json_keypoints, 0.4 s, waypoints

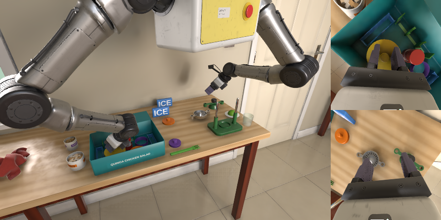R 237 -342 161, 61 21 -77, 32 -95 0, 70. L 231 315 79, 58 25 -77, 39 -92 -1, 30. Base. Camera -414 491 568, 71 -52 -46, -61 -79 -5
{"right": {"points": [164.7, -366.7, 253.2, 222.8, -298.9, 161.2, 251.9, -384.2, 160.9]}, "left": {"points": [160.4, 285.0, 172.0, 240.2, 292.1, 79.1, 220.8, 338.6, 79.6]}, "base": [0.0, 0.0, 0.000]}

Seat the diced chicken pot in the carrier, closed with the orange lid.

{"left": {"points": [161.7, 278.8, 200.5, 244.5, 277.7, 107.6, 219.5, 339.1, 108.2]}, "base": [0.1, 0.1, 0.000]}
